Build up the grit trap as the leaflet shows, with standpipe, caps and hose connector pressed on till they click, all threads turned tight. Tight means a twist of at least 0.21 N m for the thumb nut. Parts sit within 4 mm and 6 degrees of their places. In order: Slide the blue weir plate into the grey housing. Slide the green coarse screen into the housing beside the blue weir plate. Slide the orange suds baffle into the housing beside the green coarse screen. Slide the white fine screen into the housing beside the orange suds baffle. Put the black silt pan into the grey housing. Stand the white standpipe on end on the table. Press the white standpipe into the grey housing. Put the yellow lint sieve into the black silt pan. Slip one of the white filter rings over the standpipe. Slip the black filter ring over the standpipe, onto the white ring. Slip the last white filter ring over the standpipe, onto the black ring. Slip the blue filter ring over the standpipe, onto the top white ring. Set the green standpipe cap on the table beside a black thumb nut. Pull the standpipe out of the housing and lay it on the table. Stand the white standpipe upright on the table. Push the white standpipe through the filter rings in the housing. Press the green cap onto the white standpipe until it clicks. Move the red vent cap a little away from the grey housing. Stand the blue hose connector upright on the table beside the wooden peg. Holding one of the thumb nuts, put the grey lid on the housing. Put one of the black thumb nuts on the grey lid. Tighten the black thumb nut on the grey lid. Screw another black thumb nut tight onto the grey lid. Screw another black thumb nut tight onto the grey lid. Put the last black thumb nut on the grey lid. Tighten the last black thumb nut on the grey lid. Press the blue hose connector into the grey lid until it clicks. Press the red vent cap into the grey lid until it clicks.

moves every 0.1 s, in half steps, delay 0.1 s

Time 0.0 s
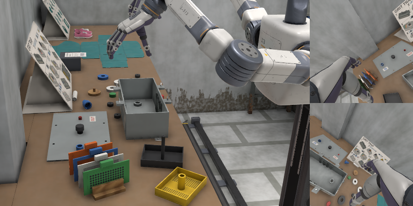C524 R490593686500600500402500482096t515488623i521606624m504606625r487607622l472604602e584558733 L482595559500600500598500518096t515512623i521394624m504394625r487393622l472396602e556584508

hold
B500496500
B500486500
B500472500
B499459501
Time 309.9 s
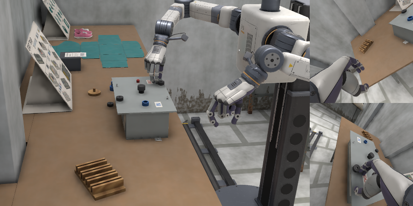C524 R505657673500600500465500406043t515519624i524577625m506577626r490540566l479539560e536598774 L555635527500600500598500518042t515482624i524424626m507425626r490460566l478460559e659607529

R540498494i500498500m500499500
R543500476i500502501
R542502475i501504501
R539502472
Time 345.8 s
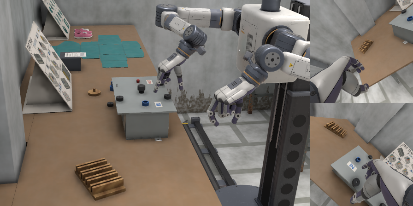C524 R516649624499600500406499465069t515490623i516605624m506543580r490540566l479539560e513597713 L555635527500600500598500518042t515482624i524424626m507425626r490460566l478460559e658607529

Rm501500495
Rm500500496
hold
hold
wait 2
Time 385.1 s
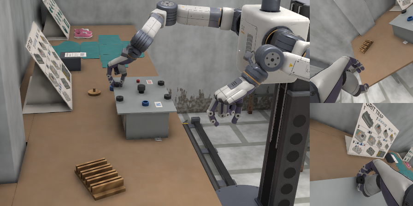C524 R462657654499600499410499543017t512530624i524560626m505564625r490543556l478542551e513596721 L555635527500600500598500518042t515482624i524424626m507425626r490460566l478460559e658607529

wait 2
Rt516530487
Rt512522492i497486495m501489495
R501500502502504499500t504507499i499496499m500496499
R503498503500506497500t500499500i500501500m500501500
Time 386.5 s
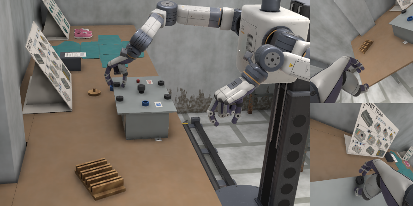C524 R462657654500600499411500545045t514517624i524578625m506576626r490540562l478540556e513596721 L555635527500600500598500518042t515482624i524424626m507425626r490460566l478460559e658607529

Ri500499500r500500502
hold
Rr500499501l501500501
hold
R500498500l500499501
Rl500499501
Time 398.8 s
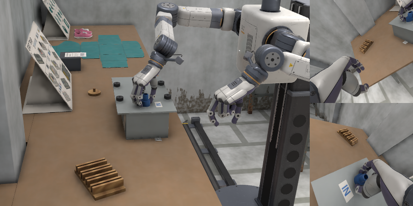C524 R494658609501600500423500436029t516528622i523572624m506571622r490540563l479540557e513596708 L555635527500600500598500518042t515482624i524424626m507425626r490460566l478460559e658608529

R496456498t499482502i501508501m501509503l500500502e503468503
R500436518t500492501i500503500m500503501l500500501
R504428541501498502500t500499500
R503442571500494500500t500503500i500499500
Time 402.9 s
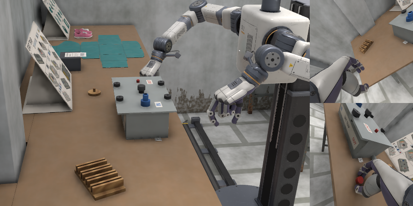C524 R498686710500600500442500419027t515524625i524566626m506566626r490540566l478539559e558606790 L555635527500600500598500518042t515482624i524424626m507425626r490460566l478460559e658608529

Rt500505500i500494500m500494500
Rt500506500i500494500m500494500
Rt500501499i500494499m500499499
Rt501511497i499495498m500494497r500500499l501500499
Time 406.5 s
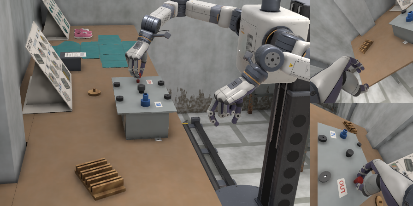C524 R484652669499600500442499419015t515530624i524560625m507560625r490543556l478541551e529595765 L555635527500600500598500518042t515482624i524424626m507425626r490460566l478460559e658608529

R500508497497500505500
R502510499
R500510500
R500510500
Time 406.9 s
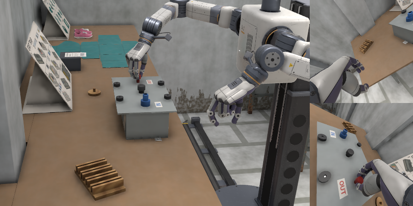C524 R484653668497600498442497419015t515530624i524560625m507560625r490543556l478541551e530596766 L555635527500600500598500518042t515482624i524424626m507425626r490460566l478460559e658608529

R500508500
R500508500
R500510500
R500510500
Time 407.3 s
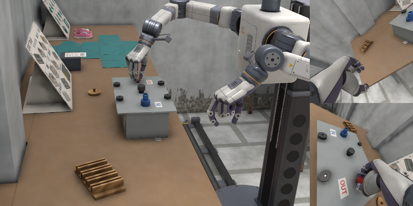C524 R484655668497600498442497419015t515530624i524560625m507560625r490543556l478541551e530597766 L555635527500600500598500518042t515482624i524424626m507425626r490460566l478460559e658608529

R500506500
hold
hold
R500504500t504528489i497486495m498485493
R500506500t505529488i497485494m498485492
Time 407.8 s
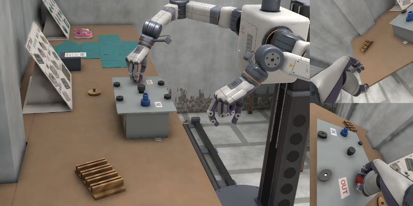C524 R484656668497600498442497419015t515530624i524560625m507560625r490543556l478541551e529598765 L555635527500600500598500518042t515482624i524424626m507425626r490460566l478460559e658608529

R501506502t505530488
R501506502t504529488
R501508502
R501510502
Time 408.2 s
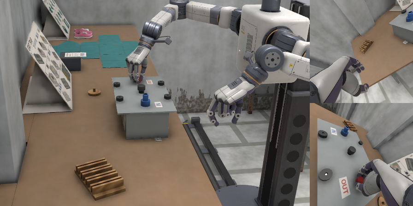C524 R484657669497600498442497419014t517530624i524560625m505559625r490543556l478541551e530598766 L555635527500600500598500518042t515482624i524424626m507425626r490460566l478460559e658608529

R501514502t501528488m500486493e500498500
R501516502
R501518502
R500520503
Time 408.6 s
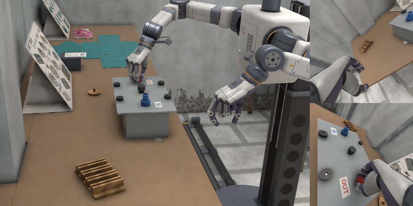C524 R484657669496600498442496419014t517531623i524560625m504559625r490543556l478541551e530598766 L555635527500600500598500518042t515482624i524424626m507425626r490460566l478460559e658608529

hold
R500520503
Rt500527490m501485493
hold
Rt500521493i498488496m501488495
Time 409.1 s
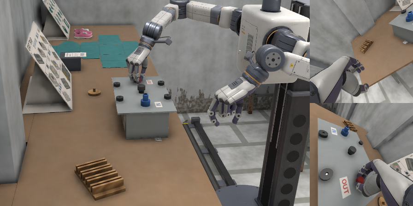C524 R484658669497600498442496419014t517531623i524560625m505560625r490543556l478541551e530598766 L555635527500600500598500518042t515482624i524424626m507425626r490460566l478460559e658608529

R500518503t500507498i499496499m500496498
R501514502t500499500i500501500m499501500
R501512502t500497500i500503500m499503500
R500508500t500495500i500505500m499504500
R498506501t499488501i500512500m500512500r500498504l500500503
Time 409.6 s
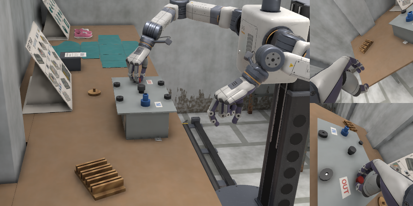C524 R484658669497600498442496419018t517530623i524562625m504563625r490543556l478541551e529598765 L555635527500600500598500518042t515482624i524424626m507425626r490460566l478460559e658608529

R498504501t499487502i500514500m501511500r500499503l500499503
R500502500t498487502i499512500m502507500r500498507l501498506
Rt498489501i500502500r500499504l500499503
R500502503t498491500i500497500r500500504
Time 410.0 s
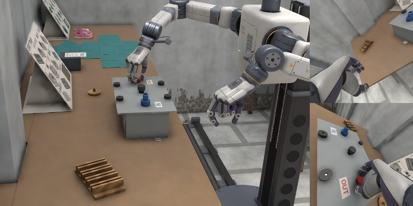C524 R484657668497600498442497419039t516521624i524576625m505573625r490542560l478540554e529598765 L555635527500600500598500518042t515482624i524424626m507425626r490460566l478460559e658608529

R500502503r500500502l500500502
Rt499497500m500499500r500500502
Rr500500502
Rt499501501r500500502l500500502
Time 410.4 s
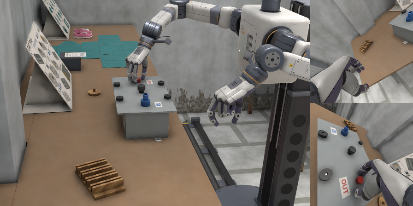C524 R484657669497600498442497419044t514514624i524573625m506573625r490541565l478540558e529598765 L555635527500600500598500518042t515482624i524424626m507425626r490460566l478460559e658608529

Rt500502501r500499501
R500498500t500503501l501500501
R501480504t500504500
R502460514t500504500
R512456548500498500500t500504499
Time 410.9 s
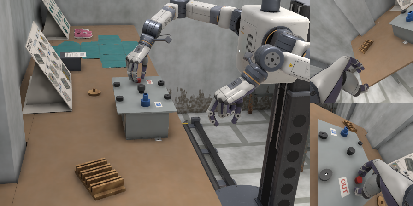C524 R484654669497600498442497419041t514517625i524573625m506573625r490540566l479540559e530597766 L555635527500600500598500518042t515482624i524424626m507425626r490460566l478460559e658608529

R522462581500496500500
R528472600499496498500e573494572
R529482604500496497500t500501500
R528484606
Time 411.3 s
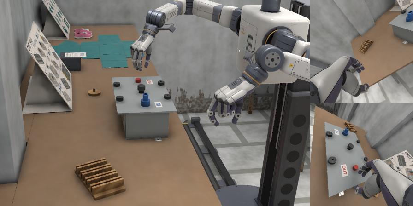C524 R490647690498600498444497417037t515521624i524573625m506573625r490540566l479540559e545595782 L555635527500600500598500518042t515482624i524424626m507425626r490460566l478460559e658608529

R528484603502496499500
R529484604
R529484607502496499500
R528484606
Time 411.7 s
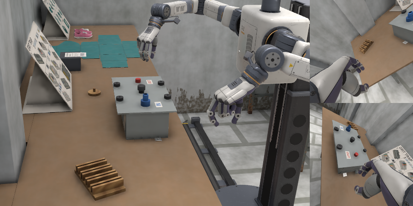C524 R495644709498600498446497416037t515521624i524573625m506573625r490540566l479540559e560598791 L555635527500600500598500518042t515482624i524424626m507425626r490460566l478460559e658608529

R526484604502496496500
R526484604
R528484606502496499500
R530486606502496499500
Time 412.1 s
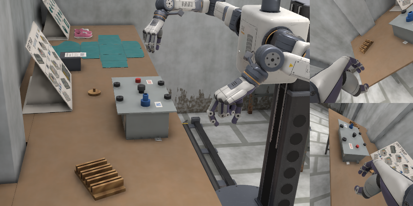C524 R502640735499600499448499414037t515521624i524573625m506573625r490540566l479540559e582602799 L555635527500600500598500518042t515482624i524424626m507425626r490460566l478460559e658608529

R529484604
R527484601502498499500
R523486594503496497500e541514502
R519490571e524514500
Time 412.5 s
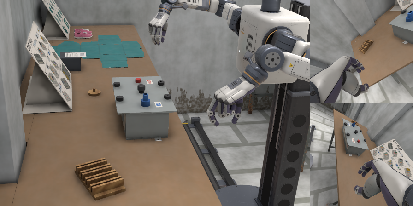C524 R508636756499600500450499413037t515521624i524573625m506573625r490540566l479540559e594604800 L555635527500600500598500518042t515482624i524424626m507425626r490460566l478460559e658608529

R512494548
R505498522
R501500507
hold
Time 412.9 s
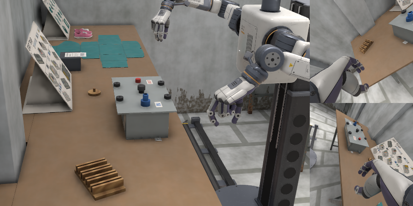C524 R510635763500600500451500413037t515521624i524573625m506573625r490540566l479540559e597605800 L555635527500600500598500518042t515482624i524424626m507425626r490460566l478460559e658608529

hold
R500500500
hold
hold
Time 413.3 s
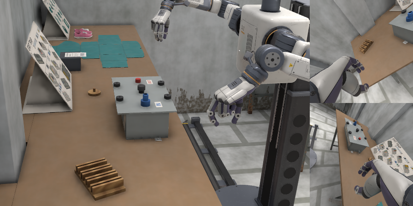C524 R510635763500600500451500413037t515521624i524573625m506573625r490540566l479540559e596605800 L555635527500600500598500518042t515482624i524424626m507425626r490460566l478460559e658608529

hold
hold
hold
hold
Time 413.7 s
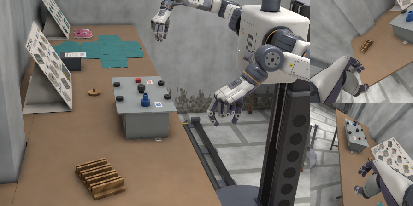C524 R510635763500600500451501413037t515521624i524573625m506573625r490540566l479540559e596605800 L555635527500600500598500518042t515482624i524424626m507425626r490460566l478460559e658608529

done
